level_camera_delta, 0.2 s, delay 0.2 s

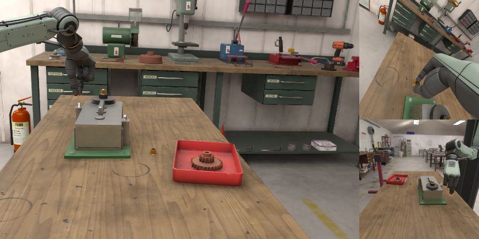R -339 253 1248, 0 100 1, 20 -1 98, 3, tips 19 40 148, 21 70 151, 9 54 76, -13 52 67. Base. Camera 364, 1 26 96, 100 -6 0

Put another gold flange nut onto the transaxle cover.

R511483460499466501497t501512497i502486495m500500500r500500500 B500500500
